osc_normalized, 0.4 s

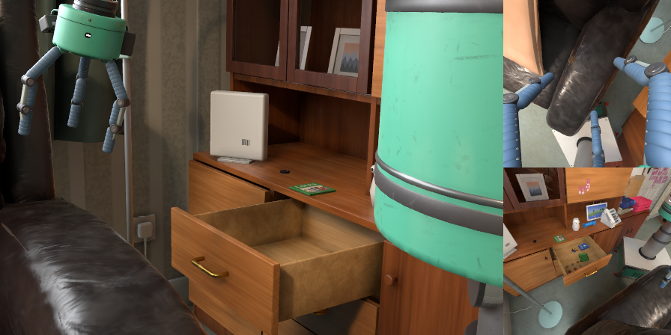R 292 648 376, -3 24 -97, 93 37 6, 128. Camera -642 167 574, 95 19 -23, 20 -98 2

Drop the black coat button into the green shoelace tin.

[0.227, -0.066, -0.014, -0.096, -0.104, 0.211, -0.14]
